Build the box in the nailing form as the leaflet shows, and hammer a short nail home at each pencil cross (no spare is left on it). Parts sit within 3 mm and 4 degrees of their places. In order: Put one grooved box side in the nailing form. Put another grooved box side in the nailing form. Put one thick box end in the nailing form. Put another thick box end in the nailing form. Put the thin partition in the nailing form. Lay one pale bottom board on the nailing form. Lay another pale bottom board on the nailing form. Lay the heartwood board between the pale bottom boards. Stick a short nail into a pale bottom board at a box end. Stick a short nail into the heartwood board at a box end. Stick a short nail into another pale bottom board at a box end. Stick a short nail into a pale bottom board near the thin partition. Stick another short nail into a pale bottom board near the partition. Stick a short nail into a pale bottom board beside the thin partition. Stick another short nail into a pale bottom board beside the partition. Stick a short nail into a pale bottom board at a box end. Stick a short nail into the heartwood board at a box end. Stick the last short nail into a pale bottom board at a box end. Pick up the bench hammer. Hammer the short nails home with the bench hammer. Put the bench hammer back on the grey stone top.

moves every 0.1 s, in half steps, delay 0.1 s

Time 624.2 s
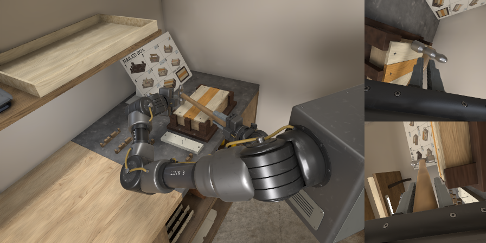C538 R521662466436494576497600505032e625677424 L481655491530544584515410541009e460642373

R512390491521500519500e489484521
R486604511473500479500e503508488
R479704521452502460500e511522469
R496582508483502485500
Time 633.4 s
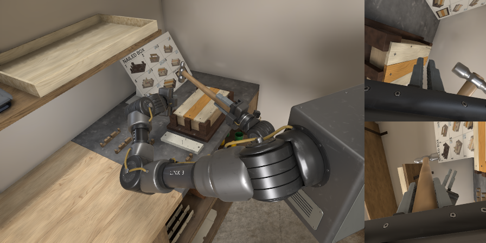C538 R522646464435481574488598514032e624675428 L481655491530544584515410542009e460642374

R508460494513502511500
R521348481531500525500
R519338481531500527500e485478529
R498514502492500494500e498496504
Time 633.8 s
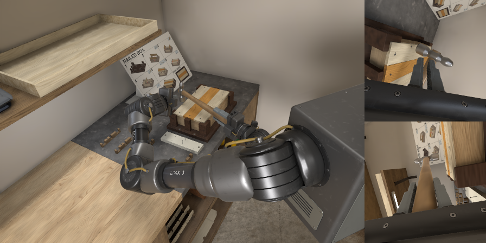C538 R522655465435487575492599510032e625676426 L481655491531544584515410542009e460642374

R477696521450500460500e507516476
R487656519465502470500e511516479
R508462496510500510500
R521350483529500523500
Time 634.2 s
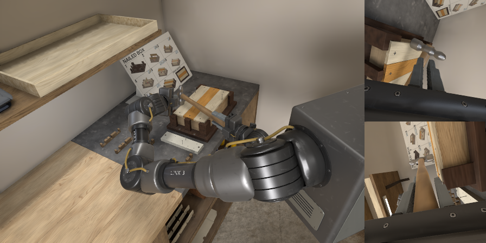C538 R520666467435498576498600502036e626677425 L481655491530544585515410541009e460642373

R519340481531500527500
R498514502494500494500e496498500
R479698521452500460500e507516478
R487658519463502470500
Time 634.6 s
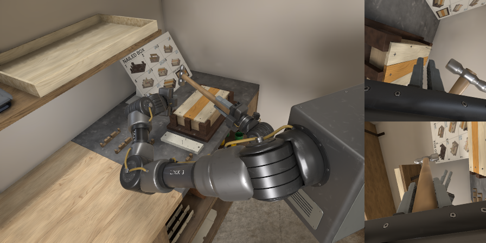C538 R522647464435481574488598515032e625675428 L481655491530544584515410541009e460642374

R506466498508502510500
R521350483529500523500
R521340481533500527500e487478531
R498518502494500494500e500498504
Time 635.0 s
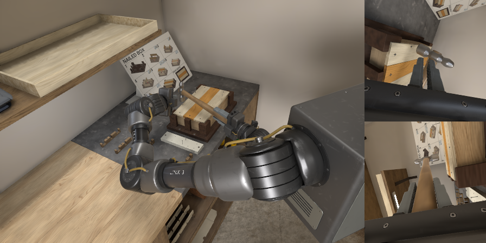C538 R522654466435487575492599510032e625676427 L481655492530544584515410542009e460642374

R477700521450500460500e507518476
R485658519463500468500
R508466498508500508500
R521348483531500525500
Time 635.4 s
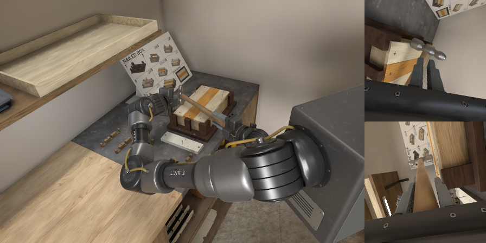C538 R520667467434498576499600501036e626677426 L481655491530544584515410541009e460642374

R521342481531502527500e487478527
R498520502492500494500e498498500
R477700521452500460500e509516476
R485662519465500470500
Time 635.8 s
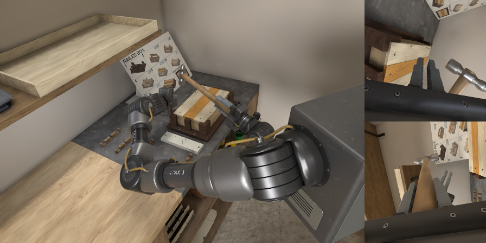C538 R523646465436481574488598514032e624674429 L481655491530544584515410541009e460642374

R508464498510500510500
R521350483529500523500
R519338481531500527500e485478529
R498518502494500494500e498498502
